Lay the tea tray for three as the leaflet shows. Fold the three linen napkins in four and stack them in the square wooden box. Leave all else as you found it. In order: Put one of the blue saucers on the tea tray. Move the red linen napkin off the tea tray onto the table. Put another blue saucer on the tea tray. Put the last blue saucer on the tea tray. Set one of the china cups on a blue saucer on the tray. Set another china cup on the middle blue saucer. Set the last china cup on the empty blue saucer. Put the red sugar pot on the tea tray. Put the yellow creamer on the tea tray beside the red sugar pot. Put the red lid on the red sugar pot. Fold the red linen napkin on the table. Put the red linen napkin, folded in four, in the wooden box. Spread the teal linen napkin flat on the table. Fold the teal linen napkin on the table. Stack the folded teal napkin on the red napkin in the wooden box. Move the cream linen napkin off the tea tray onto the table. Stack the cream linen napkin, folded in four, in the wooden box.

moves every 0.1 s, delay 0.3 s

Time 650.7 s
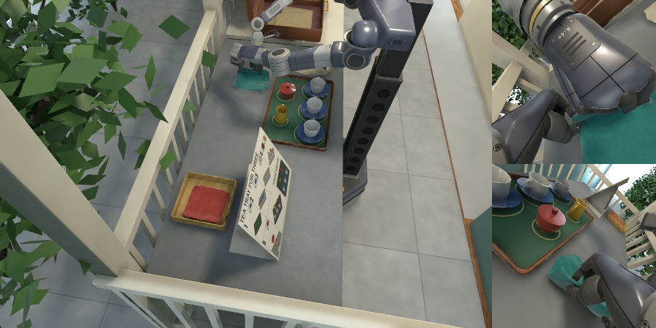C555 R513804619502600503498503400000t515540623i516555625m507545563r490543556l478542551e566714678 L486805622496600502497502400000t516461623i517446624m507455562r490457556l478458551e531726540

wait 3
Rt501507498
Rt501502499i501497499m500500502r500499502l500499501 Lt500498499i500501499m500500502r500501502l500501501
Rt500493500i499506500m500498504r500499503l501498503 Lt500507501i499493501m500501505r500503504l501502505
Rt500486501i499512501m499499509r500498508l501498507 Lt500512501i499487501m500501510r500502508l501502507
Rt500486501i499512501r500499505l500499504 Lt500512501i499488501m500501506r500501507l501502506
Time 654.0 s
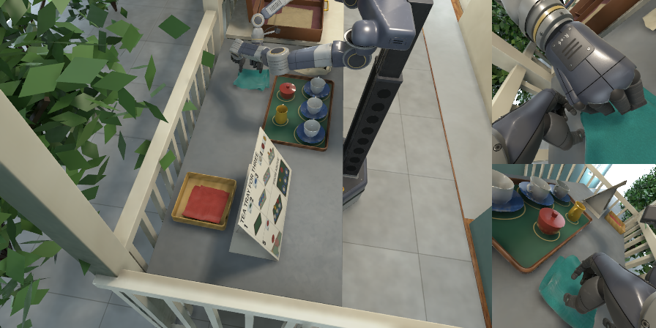C555 R513797619502600503498503400019t515523625i516571626m506544574r490540566l479539560e567709680 L488796619495600502497502400019t515477624i515429625m506457574r490460566l479461559e526717530

R489498494499506501500e494499494 L505495456499494499500e501487462
R487499494500507501500t500498500i500502500 L505496455499494498500t500503500i500498500e504488463
R487499495500507501500 L506497455499493498500e507490463
R487500494499507501500t500498500i500502500 L506498455499493499500i500498500e509491464
R485501492499508501500i500501500 L505499455499493499500e512491464
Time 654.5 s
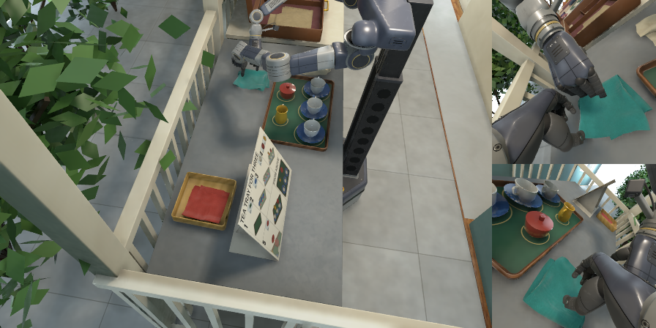C555 R507793617501600501489501401025t515520624i515574626m506544574r490540566l479539560e565707678 L490790599497600501507501400023t515480624i515426625m506457574r490460566l479461559e526709508

R482502488500509501500 L505500455499492499500e513492467
R477503484501511500500 L505502455499491499500e515494468
R473506480501512500500 L505503457500490499500e517494469
R471509478501512501500 L505503461500491500500e515495475
R473512477501512501500 L504503470500493500500e512496482
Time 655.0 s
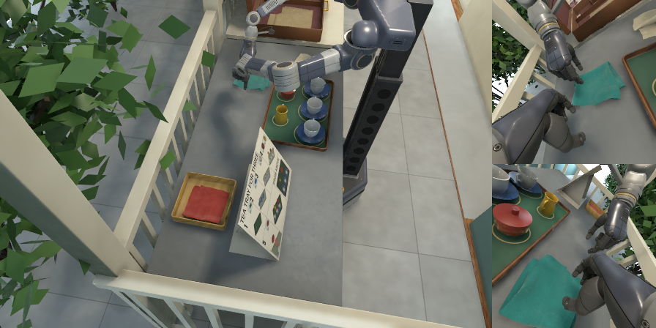C555 R498794613500600501473501404027t515518624i515576626m506544574r490540566l479539560e560708672 L492790574499600499521499402026t515482624i515424625m506457574r490460566l479461559e533704487

R475514477501511500500 L502502482500495500500e507498489
R480514481501509500500 L501500491
R487511487500506501500e495516481
R494506493500504501500e498515490
R499502498e499508495
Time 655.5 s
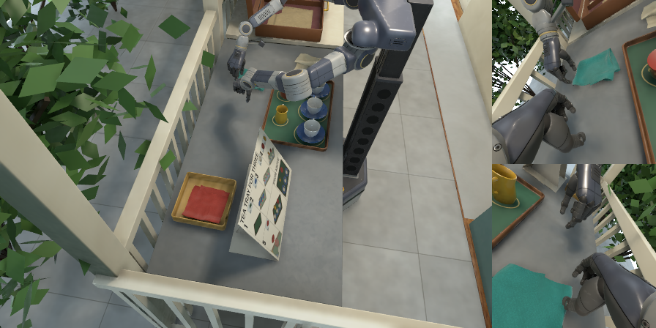C555 R481801600502600502452503412027t515518624i515576626m506544574r490540566l479539560e551713656 L493791557499600499535500406026t515482624i515424625m506457574r490460566l479461559e539701478

L502499501
hold
hold
hold
hold
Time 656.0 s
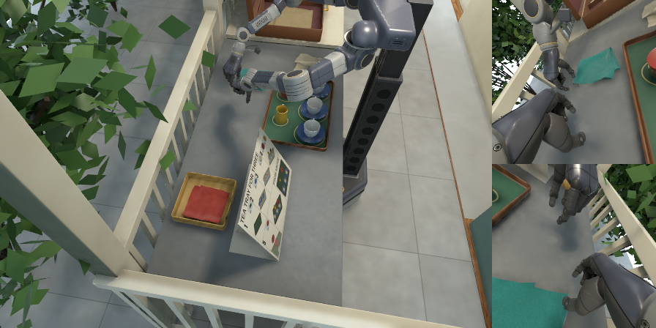C555 R479803598501600502449503414027t515518624i515576626m506544574r490540566l479539560e551717654 L493791557499600499534499406026t515482624i515424625m506457574r490460566l479461559e539701478

R502499502 L501499502
hold
hold
hold
R502502501502498499500 L501500501
R502505503504497498500
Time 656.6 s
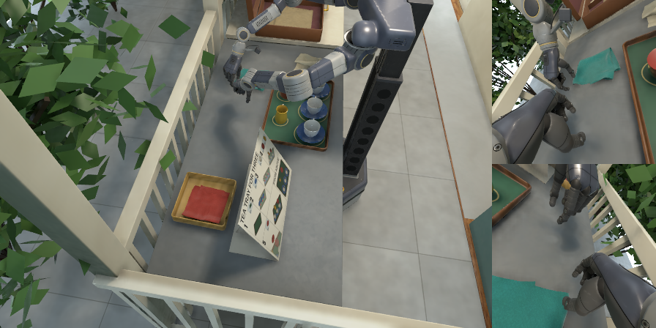C555 R479803598501600502449503414027t515518624i515576626m506544574r490540566l479539560e551717654 L493791558499600499534499406026t515482624i515424625m506457574r490460566l479461559e539701478

R503508505505496497500
R504510506506495497500 L501499500
R504510505505495498500
R503509504503497499500
R502506502
